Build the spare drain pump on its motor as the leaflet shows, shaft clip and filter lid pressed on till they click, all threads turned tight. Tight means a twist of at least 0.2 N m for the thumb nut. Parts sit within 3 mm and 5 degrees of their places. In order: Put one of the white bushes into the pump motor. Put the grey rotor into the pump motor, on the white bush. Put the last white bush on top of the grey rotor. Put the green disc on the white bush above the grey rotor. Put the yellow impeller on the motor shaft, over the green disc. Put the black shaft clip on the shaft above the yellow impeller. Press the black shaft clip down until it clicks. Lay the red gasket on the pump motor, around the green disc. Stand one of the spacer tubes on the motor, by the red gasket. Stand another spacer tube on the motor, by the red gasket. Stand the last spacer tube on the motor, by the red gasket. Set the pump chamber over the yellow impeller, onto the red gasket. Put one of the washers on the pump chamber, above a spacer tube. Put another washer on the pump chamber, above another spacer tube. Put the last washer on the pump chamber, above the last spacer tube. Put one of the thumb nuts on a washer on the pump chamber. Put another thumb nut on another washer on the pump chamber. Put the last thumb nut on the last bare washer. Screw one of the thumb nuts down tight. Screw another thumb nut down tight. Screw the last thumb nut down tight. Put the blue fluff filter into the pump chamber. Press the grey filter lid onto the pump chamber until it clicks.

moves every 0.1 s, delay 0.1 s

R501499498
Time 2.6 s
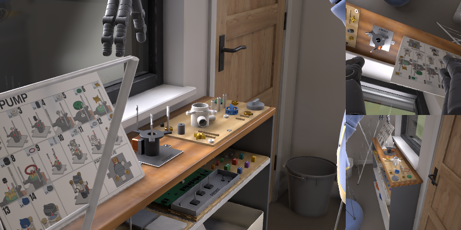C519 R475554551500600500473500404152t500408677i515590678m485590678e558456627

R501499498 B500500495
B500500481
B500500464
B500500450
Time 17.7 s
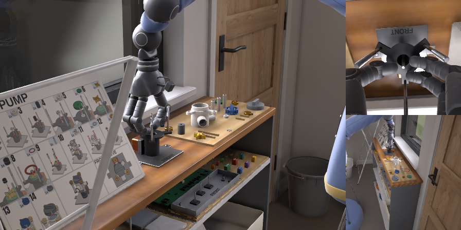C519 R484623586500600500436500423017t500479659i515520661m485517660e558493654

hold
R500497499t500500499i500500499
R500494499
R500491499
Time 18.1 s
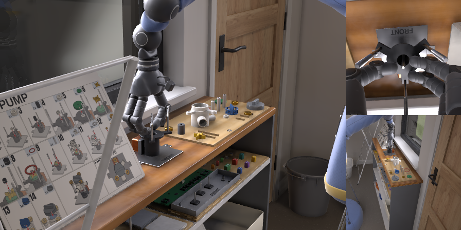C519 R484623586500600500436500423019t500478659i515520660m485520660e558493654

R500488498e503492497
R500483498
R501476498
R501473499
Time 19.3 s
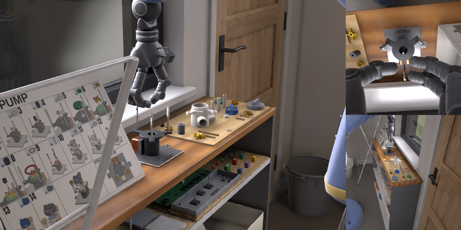C519 R484604586500600500436500423019t500479658i515520660m485520660e565481652

R504493504t500496500i500504500m500505500
R508488510500498500500t500493500i500507500m500507500
R513491519500491500500
R518497528500483500500t500497500
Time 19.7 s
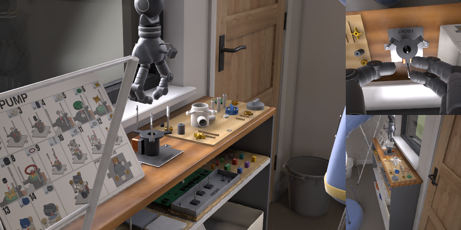C519 R486601589500600500439500421028t500474658i515524660m485525660e567480654

R523503537500472500500e526490523
R527507542500464500500e529488523
R528509543500459499500
R526510541500460499500
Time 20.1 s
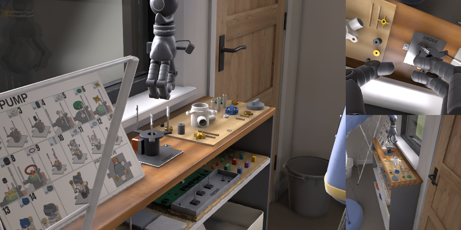C519 R496603606500600500479500402032t500472658i515527660m485527660e578475664

R521514533501469500500
R516517525501480500500e512502514
R512522518500490500500e504507512
R509526514
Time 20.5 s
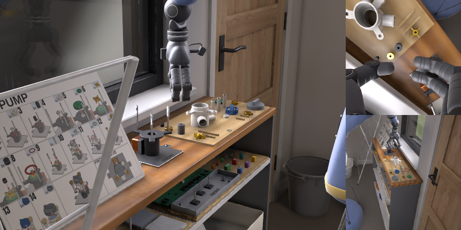C519 R504610620500600500520500402032t500472658i515527660m485527660e587474672

R507531510
R504532505
R502527501
R502520499501500500500e490512501
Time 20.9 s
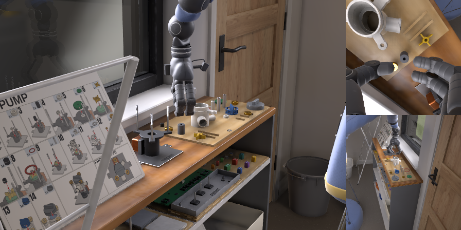C519 R506624624500600499521499402032t500472658i515527660m485527660e585481678

R501510498
hold
hold
hold
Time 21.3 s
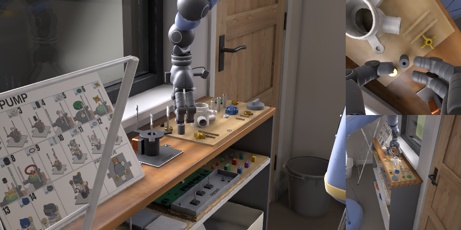C519 R507628624500600500521500402032t500472658i515527660m485527660e583483678

R499503499
R499506499
R499509499
R500510499
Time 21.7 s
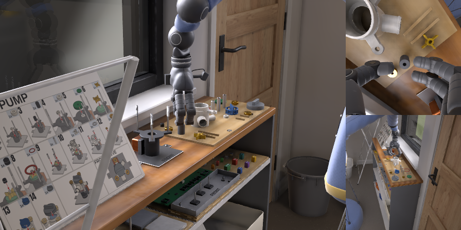C519 R506630624500600500521500402032t500472658i515527660m485527660e582485678

R501509499
R501507498
R500505498
R500504499
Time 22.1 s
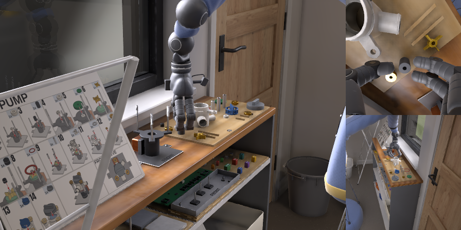C519 R506634624500600500521500402032t500472658i515527660m485527660e580487678

hold
hold
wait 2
Rt500506500i500496500m500496500
Rt500507500i500495500m500495500
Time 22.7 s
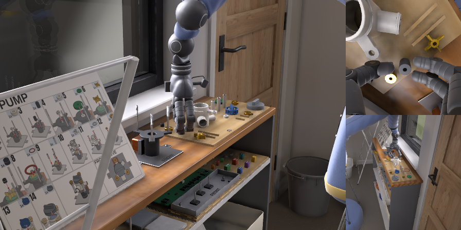C519 R506635624500600500521500402032t500472658i515527660m485527660e579488679

Ri500495500m500495500
Ri500495500m500495500
Rt500502500i500495500m500495500
Ri500495500m500495500
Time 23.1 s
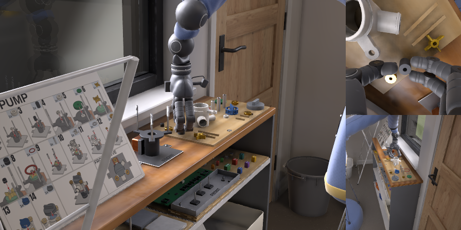C519 R506635624500600500521500402020t500479658i515521660m485521660e579488679

Rt500503500i500495500m500495500
Rt500503500i500495500m500495500
Rt500499500i500501500m500495500
Rt500500499i500499499m500499499
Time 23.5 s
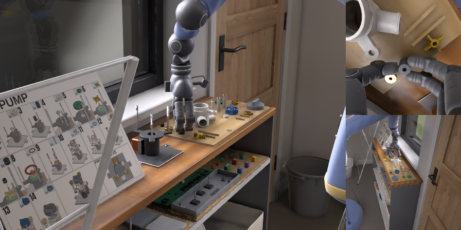C519 R506635624500600500521500402013t500480659i515516660m485516660e579488679

Rt500502498i500498498m500499498
Ri500498499m500500499
Rt500502499
R500497498
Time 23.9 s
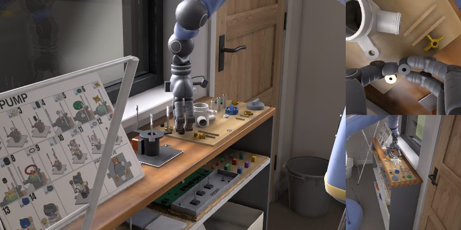C519 R506635624500600500521500402013t500480658i515516660m485515660e579488679

R500495498
R500493499t500502499i500497499m500498499
R501492499
R500490499e503494498
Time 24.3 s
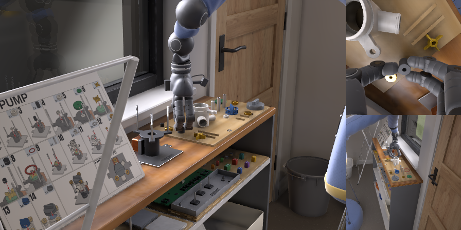C519 R506634624500600500521500402013t500480658i515516660m485515660e580488679

R500488498
R500489498
R501491499
R500494499
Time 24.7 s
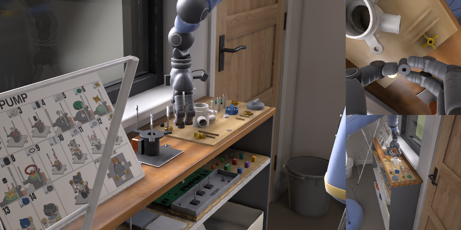C519 R506630624500600500521500402013t500480658i515516660m485515660e582485678

hold
hold
hold
R500489499
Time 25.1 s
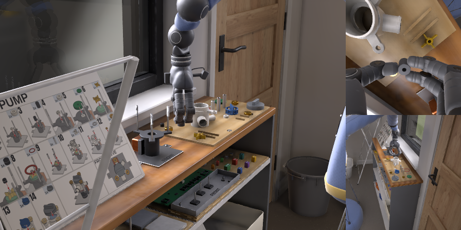C519 R506629624500600500521500402013t500480658i515516660m485515660e582484678

R500477498
R499463496e513481494
R497456492500501499500e513477489
R492457483500505499500e505481485
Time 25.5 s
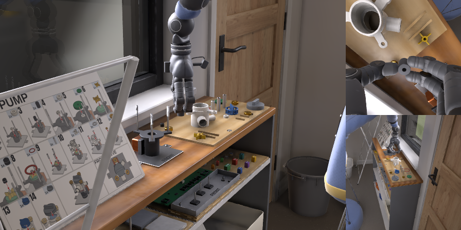C519 R506618623499600500521500402013t500480658i515516660m485515660e586479677

R486464472500511500500t500503499e494488482
R480476462501524500500m500498499e481498479
R476485455501536500500i500497499e471508478
R476491451500542500500t500503499m500497499e467514478
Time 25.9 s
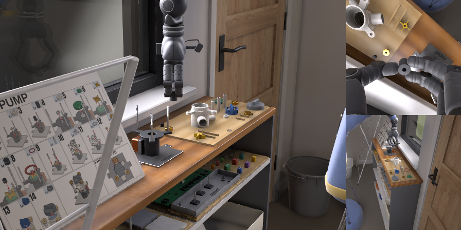C519 R499604610500600501494500400012t500481658i515516660m485515660e585473669

R476493453500542500500e468515478
R481497460500534500500e472515481
R485501469500524500500e478513485
R488508475500513501500e480513488
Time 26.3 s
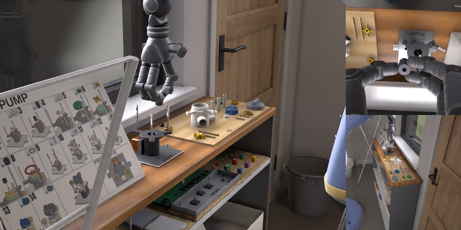C519 R490602592501600501443501418012t500481658i515516660m485514660e572478658

R490515478e481514489
R493519484m500498499e484515492
R496519491i500498499e489514498
R499512496e493509501
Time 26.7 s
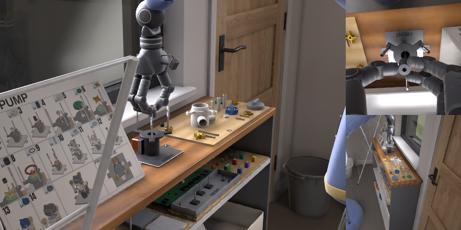C519 R486609585500600501437501423012t500481658i515516660m485514660e564483653

Re497504502
hold
hold
R500499499
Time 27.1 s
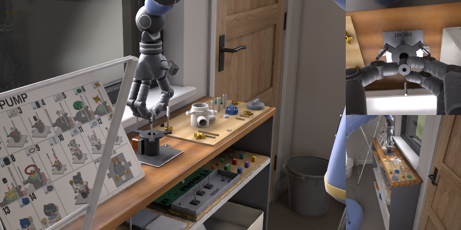C519 R486611584500600501437500422012t500481658i515516660m485514660e562485653

R500500499
R500502499
R501503499
R501503499
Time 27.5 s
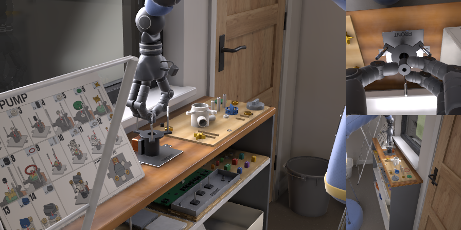C519 R486612585500600501437500422012t500481658i515516660m485514660e562486653

R500504499
R500507498
R500510498
R500511499
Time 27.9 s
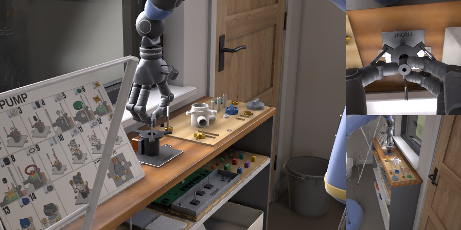C519 R486615585500600501437500422012t500481658i515516660m485514660e561487653

R501511499
R501510498
R500509498e496506500
R500507499e497505500
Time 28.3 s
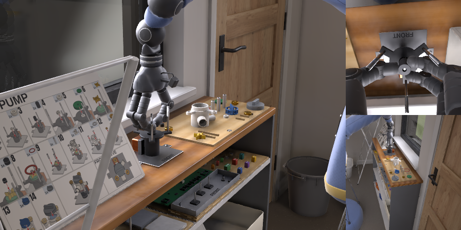C519 R486620585500600500437500422012t500481658i515516660m485514660e559491654

R501504499e498504501
R501502499e498504501
Re499503501
hold
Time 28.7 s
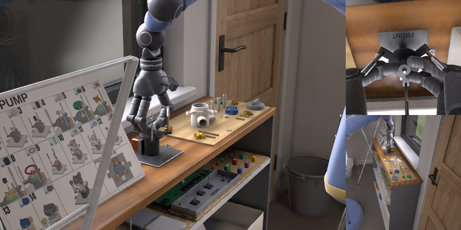C519 R486622585500600500437500422012t500481658i515516660m485515660e559491654

hold
Rt500501500m500499499
Ri500499500m500499500
Rt500499500i500501500m500501500
Rt500498500i500502500m500502500
